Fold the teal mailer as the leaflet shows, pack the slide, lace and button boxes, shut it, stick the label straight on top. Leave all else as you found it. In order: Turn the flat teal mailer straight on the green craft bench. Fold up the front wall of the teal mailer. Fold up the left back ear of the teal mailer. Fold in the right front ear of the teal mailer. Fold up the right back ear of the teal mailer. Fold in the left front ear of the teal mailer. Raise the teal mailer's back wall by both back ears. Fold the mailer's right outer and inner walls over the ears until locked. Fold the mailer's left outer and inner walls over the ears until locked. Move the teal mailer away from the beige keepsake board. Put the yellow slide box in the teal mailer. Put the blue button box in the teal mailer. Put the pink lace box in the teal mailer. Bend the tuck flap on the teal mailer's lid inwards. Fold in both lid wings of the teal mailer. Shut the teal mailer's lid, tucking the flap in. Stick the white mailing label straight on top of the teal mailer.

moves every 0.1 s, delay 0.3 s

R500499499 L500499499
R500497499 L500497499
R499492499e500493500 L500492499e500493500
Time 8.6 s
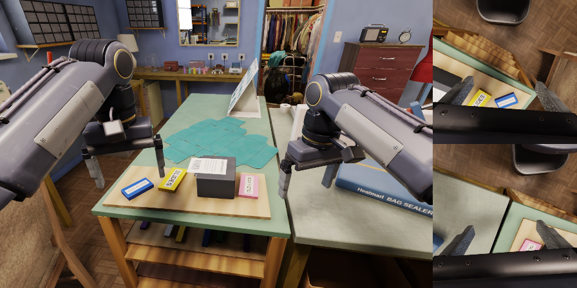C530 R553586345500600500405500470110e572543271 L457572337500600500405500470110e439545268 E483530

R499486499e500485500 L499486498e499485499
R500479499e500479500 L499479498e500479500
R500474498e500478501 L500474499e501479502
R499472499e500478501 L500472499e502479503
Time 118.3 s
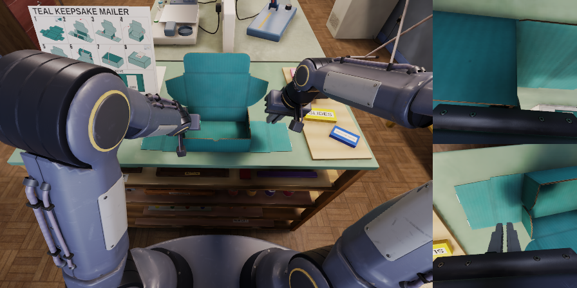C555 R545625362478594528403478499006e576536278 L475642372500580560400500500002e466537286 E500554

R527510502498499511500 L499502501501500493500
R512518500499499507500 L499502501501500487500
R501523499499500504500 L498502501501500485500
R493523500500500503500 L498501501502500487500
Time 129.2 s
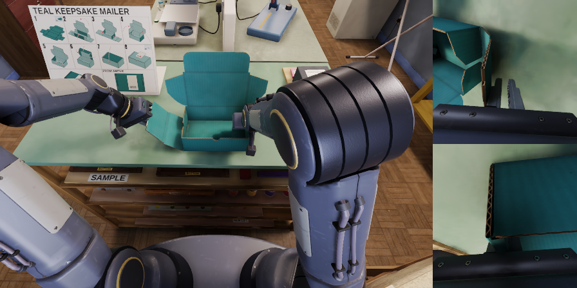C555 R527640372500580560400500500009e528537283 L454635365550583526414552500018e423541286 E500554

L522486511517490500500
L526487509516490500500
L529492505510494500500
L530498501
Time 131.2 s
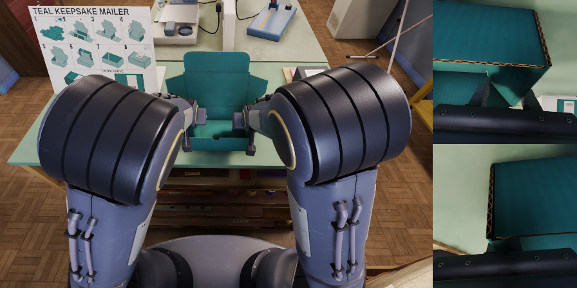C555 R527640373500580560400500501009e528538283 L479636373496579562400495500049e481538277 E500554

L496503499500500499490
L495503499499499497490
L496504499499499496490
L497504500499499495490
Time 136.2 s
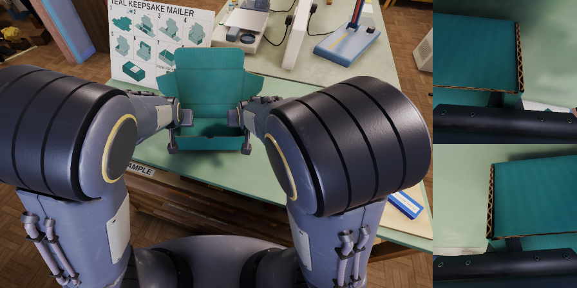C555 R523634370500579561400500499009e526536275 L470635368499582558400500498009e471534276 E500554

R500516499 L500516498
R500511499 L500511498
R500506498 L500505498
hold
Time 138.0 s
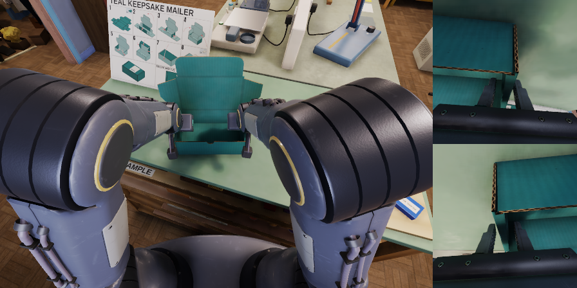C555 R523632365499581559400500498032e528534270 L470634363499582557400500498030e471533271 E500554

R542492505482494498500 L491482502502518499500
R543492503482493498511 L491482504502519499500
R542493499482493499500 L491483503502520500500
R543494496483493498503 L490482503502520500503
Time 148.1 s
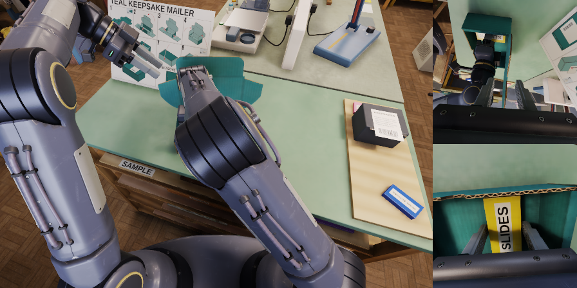C555 R487644360500600500400500498066e503554289 L462589375571570499498503600037e442544300 E500554

R501465498
R502449497e509487489
R505447497
R516459499501500500500
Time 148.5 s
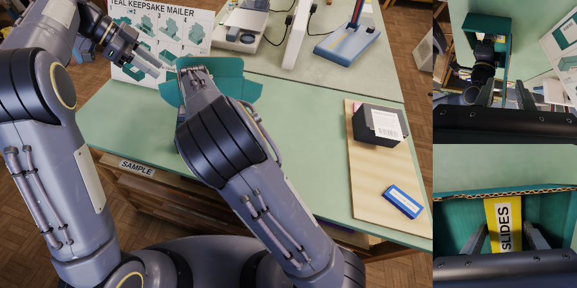C555 R487642360500600500400500498066e504554289 L462589375571570499498503600037e443544300 E500554

R534475501502499500500
R548488502503498500500
R554494503503498500500e524485496
R556496503503498500500e524487497
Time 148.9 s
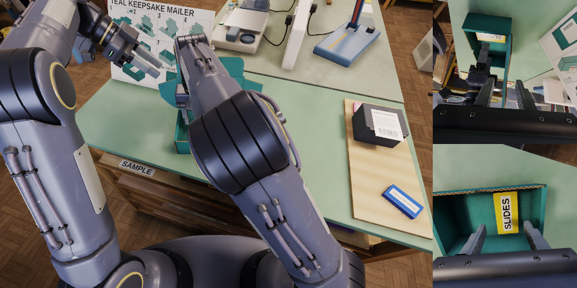C555 R489622359500600501400500498066e509547284 L462589375571570499498503600037e443544300 E500554

R557496503503498500500e525488499
R555496503503498500500e526490499
R556496503504498500500e527491500
R555497502504497500500
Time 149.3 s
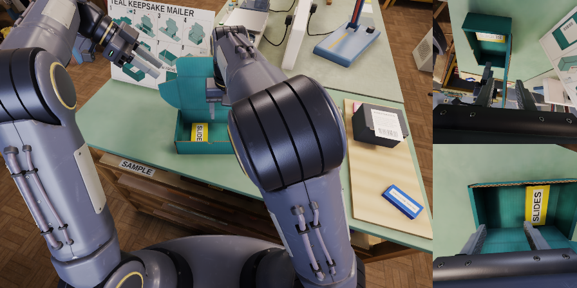C555 R511619361499600505400500495066e520541282 L462589375571570499498503600037e442544300 E500554

R554496501503497500500
R554496497503498500500
R551497492502497499500
R548498485501495499500e525493491
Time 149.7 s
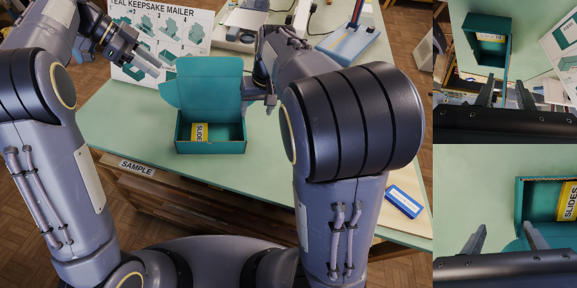C555 R534617363498599511400499491066e531536282 L462589375571570499498503600037e442544300 E500554

R546499478500493499500e525493488
R545500471499492499500
R543501467498492499500
R542501465497492499500
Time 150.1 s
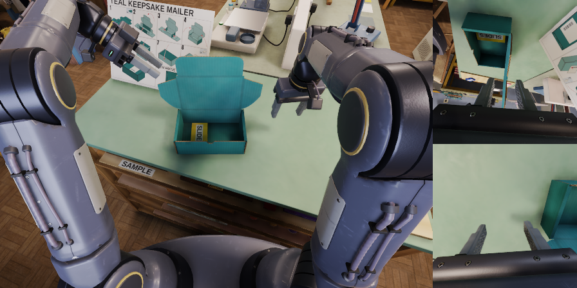C555 R555616360498599513401500486066e544533279 L462589375571570499498503600037e442544300 E500554

R543501463497491499500
R542500464498491499500
R542499463498492498500
R538500465498493499500
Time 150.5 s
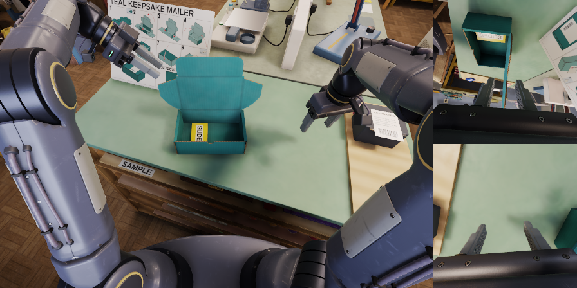C555 R572617349498599511403500476066e558531270 L462589375571570499498503600037e442544300 E500554

R531501471498494499500
R527501477498495499500
R526500477498495498500
R530500472498494499500
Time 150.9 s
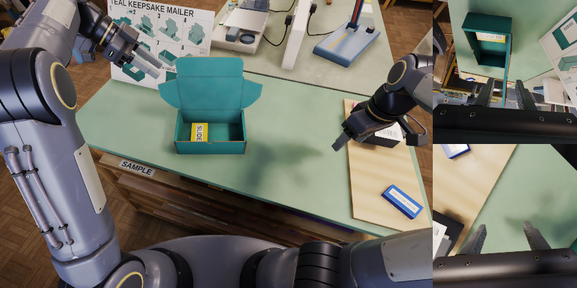C555 R592618333498600508407501462066e581534255 L462589375571570499498503600037e442544300 E500554

R537500466498492499500
R542500463498491499500
R541500464497492499500
R543501463497492499500
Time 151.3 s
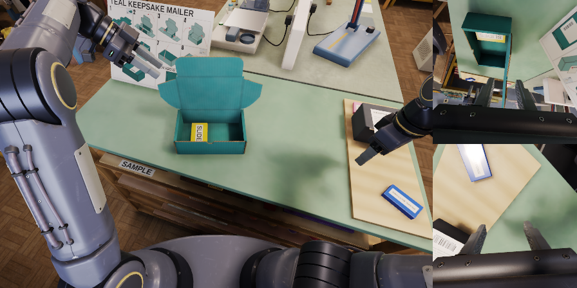C555 R604618323498600505411501455066e598543244 L462589375571571499498503600037e442544300 E500554

R540501465498492499500e509517477
R524500478499495499500e506512486
R508499491499498499500
hold
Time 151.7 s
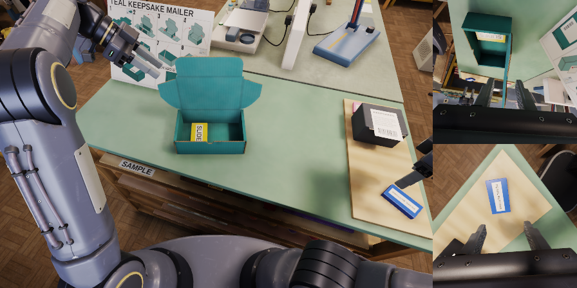C555 R622619308499600502417500444066e604551232 L462589375571571499498503600037e442544300 E500554

R498499500
hold
hold
R498515500
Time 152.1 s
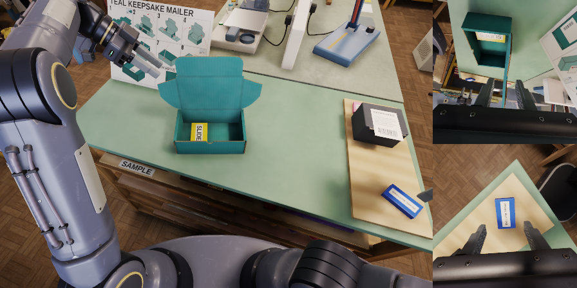C555 R628619303500600500420500440066e606554228 L462589375571571499498503600037e442544300 E500554

R498532501
R497539501
R497536500500501500500e510507504
R498530499e510508503
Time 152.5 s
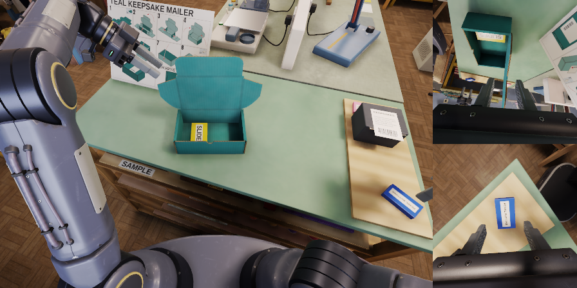C555 R628621303500600500420500440066e606554228 L462589375571571499498503600037e442544300 E500554

R499523499e508507503
R499514500
R499507499
hold
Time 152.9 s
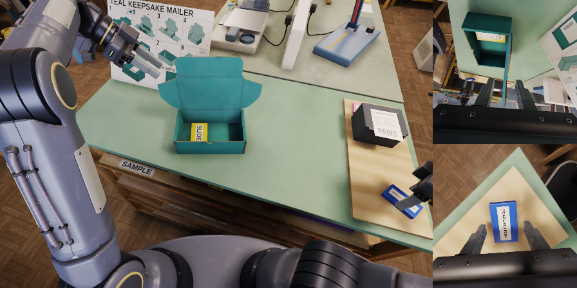C555 R627637304500600500420499441066e610557230 L462589375571571499498503600037e442544300 E500554

R500500499
hold
R499499499500500499497
R499499499
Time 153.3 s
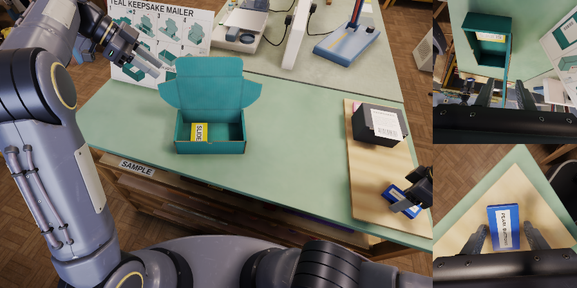C555 R627641304500600500420500441066e611558231 L462589375571571499498503600037e442544300 E500554

hold
R500499499500500500497
hold
R499499499500500500497
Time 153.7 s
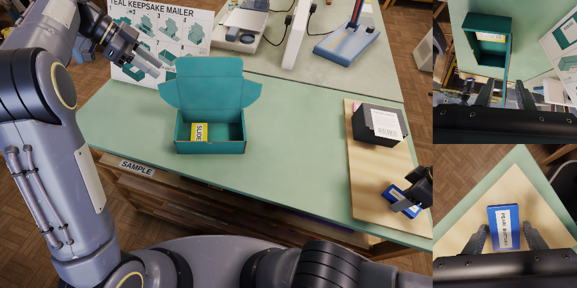C555 R627641304500600500420500441063e611558231 L462589375571571499498503600037e442544300 E500554

hold
R499499499500500500497
hold
R499499499501500500497
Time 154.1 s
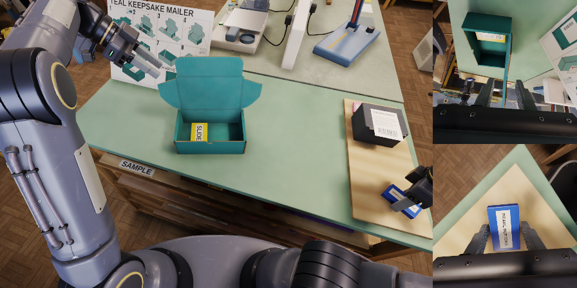C555 R627641304500600500420500441057e611558231 L462589375571571499498503600037e442544300 E500554

hold
R500499499500500500497
hold
R499499500500500500497
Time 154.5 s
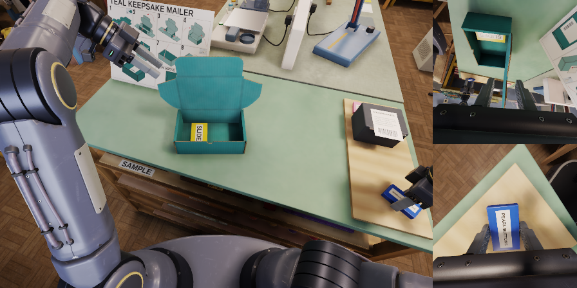C555 R627641304500600500420500441051e611558231 L462589375571571499498503600037e442544300 E500554

hold
R499499499
hold
hold
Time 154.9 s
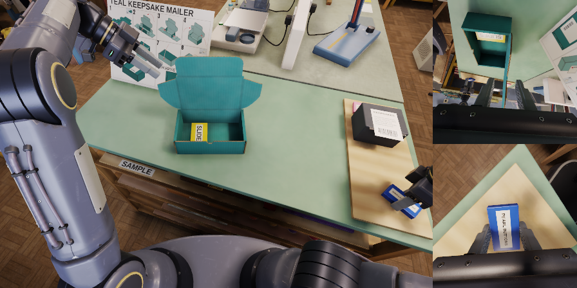C555 R627641304500600500420500441048e611558231 L462589375571571499498503600037e442544300 E500554

hold
R496478495500502500500
R491459492500504500500
R481459500500506500500
R472473513500507501500e489487508
R464483526500507500500e492485520
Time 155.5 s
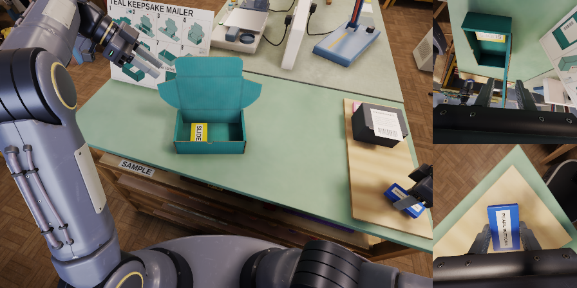C555 R626635303500600500418500442048e609557230 L462589375571571499498503600037e442544300 E500554

R459489532500508500500
R456492535500508500500
R457493533501508500500
R460493531501508501500
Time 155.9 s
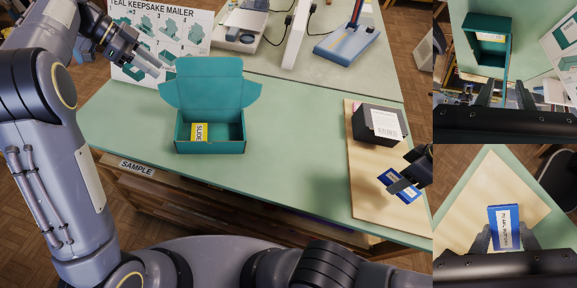C555 R614625310500600500413500451048e603550232 L462589375571571499498503600037e442544301 E500554

R464493528500507501500
R464492529500506500500e435472542
R461492532501507500500e430478543
R459493534501508500500
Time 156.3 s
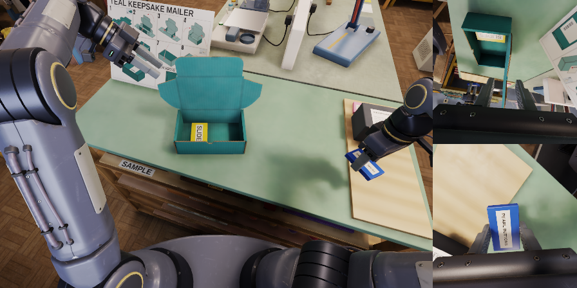C555 R597622324500600500408500461048e593540247 L462589375571571499498503600037e442544300 E500554

R457494535501508501500
R456494535500508501500
R457493534500508500500
R457493532500508500500
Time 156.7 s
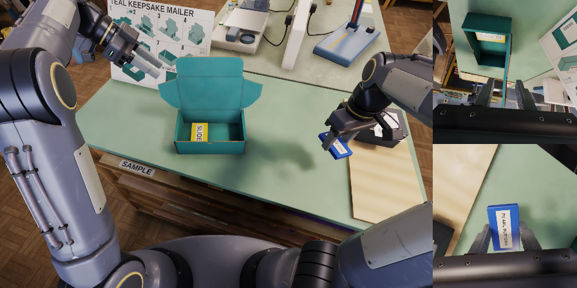C555 R580619337500600500404500471048e566531265 L462589375571571499498503600037e442544300 E500554

R455494531501508501500e465509525
R454496525501507501500
R451498519501506500500
R450501512500505500500
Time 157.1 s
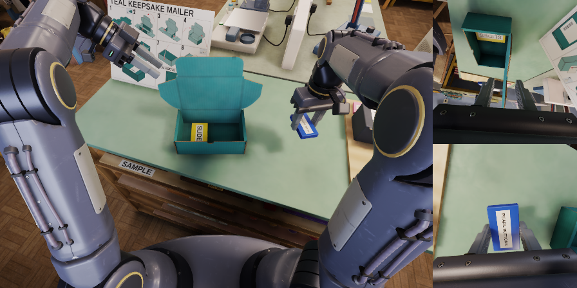C555 R561617352500600500401500483048e550532277 L462589375571571499498503600037e442544300 E500554

R447504506500504500500
R446506502501503500500
R444506501501503501500e470509501
R445507500500503501500
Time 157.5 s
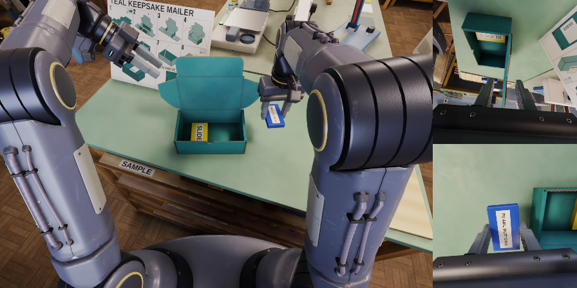C555 R540617359500600500400500491048e537536284 L462589375571571499498503600037e442544300 E500554

R447509500500503500500
R457515500500502500500
R473526500
R488536500500501501500
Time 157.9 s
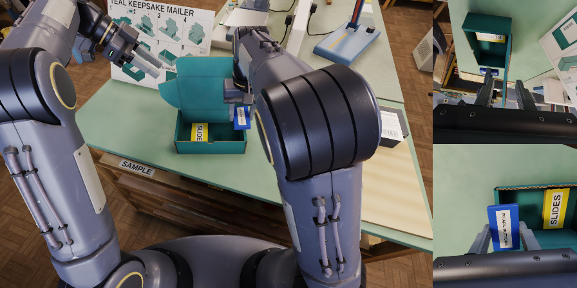C555 R517620360500600500400500496048e525539284 L462589375571571499498503600037e442544300 E500554

R497543501e487513513
R500539501
R501529500
R501516499
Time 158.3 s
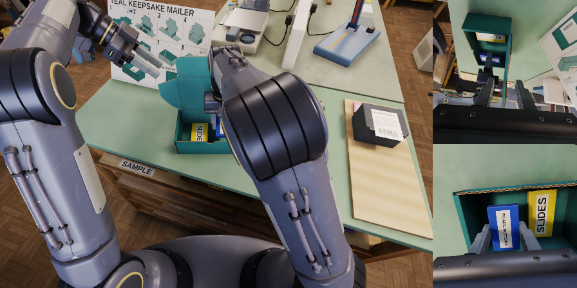C555 R506632360500600500400500498048e517544287 L462589375571571499498503600037e442544300 E500554

hold
hold
hold
R502501499500500500512
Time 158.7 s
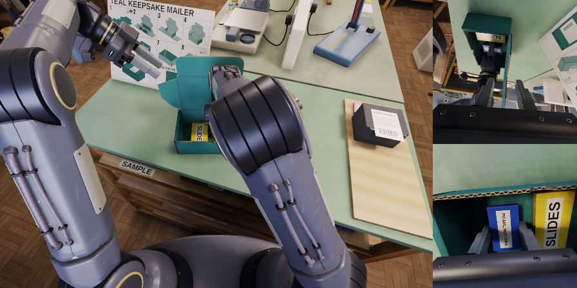C555 R506643360500600500400500498048e513548291 L462589375571570499498503600037e442544300 E500554

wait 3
R501500499
hold
R500489498
R501469498
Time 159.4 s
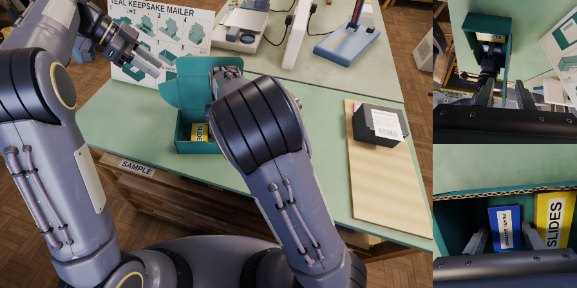C555 R506644360500600500400500498060e513548291 L462589375571571499498503600037e442544300 E500554

R502452498
R503448497e510487485
R512457498501500500511e511489488
R528472501503501500500e516489492
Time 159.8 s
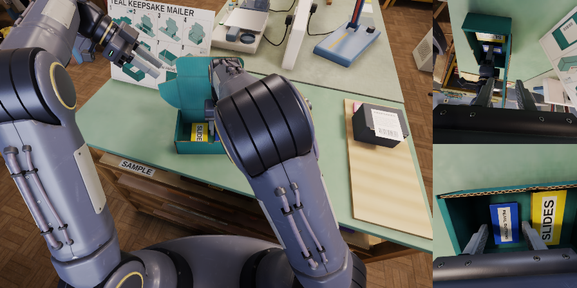C555 R506635360500600500400500498060e515546289 L462589375571570499498503600037e442544300 E500554

R542486503504502500523e521490496
R550493504504502500500e523491498
R554494505504501500532e524491499
R554495505505501500500
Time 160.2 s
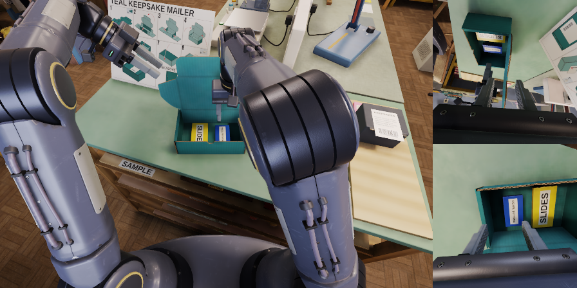C555 R512620360500600502400500499060e521541283 L462589375571570499498503600037e443544300 E500554

R553496505505502499515
R553496505504502499500
R552496506504502500503
R553497507503504500500e519500509
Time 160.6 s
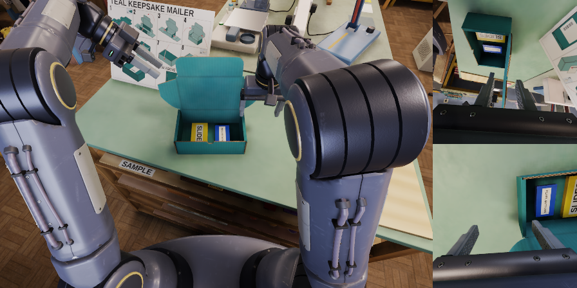C555 R536618363500600509400499501102e531537282 L462589375571570499498503600037e442544300 E500554

R553498508502505500500e516503514
R552500509501505500500
R553500510500505500500
R552500510500506499500
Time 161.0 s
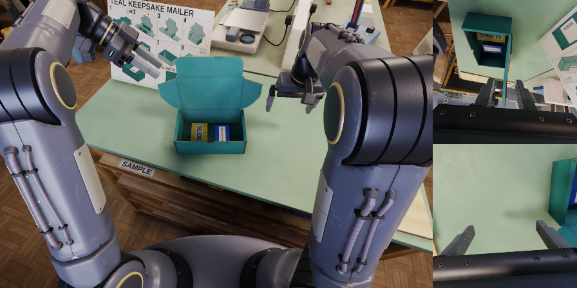C555 R558617366500599514400499506110e541535284 L462589375571571499498503600037e442544300 E500554

R552501510500506499500
R551501510500505500500
R553501510500506500500e519516526
R552501510501506500500e519518526
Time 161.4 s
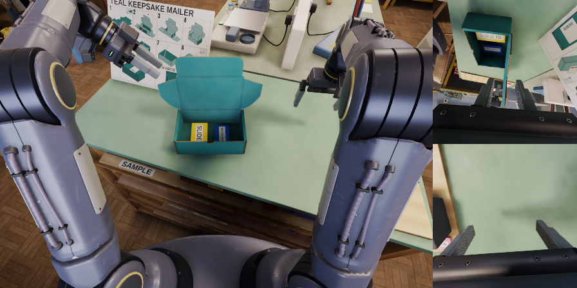C555 R578617370501599514401500513110e548538292 L462589375571571499498503600037e442544300 E500554

R552501511501506500500
R552501511500505500500
R551501510500505499500
R552501510501506499500
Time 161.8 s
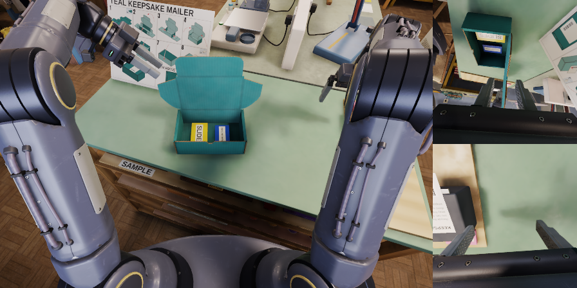C555 R602617376503599514402499522110e557544302 L462589375571571499498503600037e442543300 E500554

R552501510501506500500
R551500511501506500500
R541500508500505500500
R521500503
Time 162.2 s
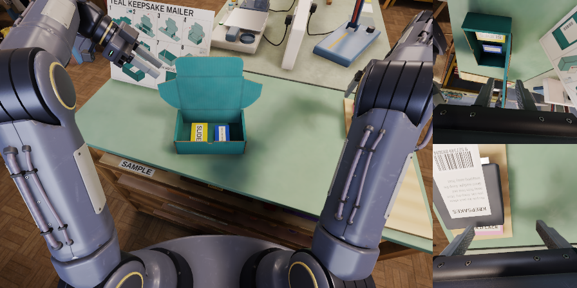C555 R624618381504599514405500530110e569554312 L462589375571571499498503600037e442543300 E500554

R505499500
hold
hold
hold
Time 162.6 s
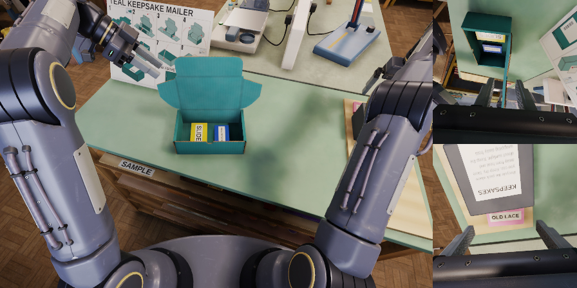C555 R638619384504599513406499535110e583567318 L462589375571571499498503600037e442543299 E500554

hold
R499498498
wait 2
R499499499
hold
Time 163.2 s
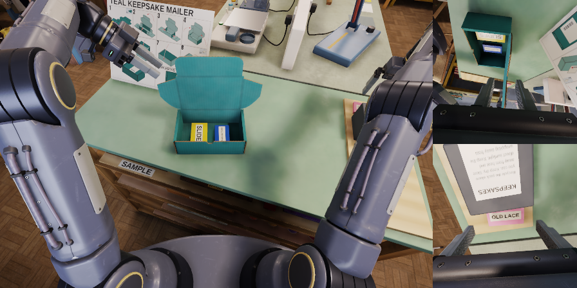C555 R638619384504599513406499535110e583567318 L462589375571571499498503600037e442543300 E500554

R499501500
R501514504
R503528508
R504537510500499499500
R503537510
R501531506
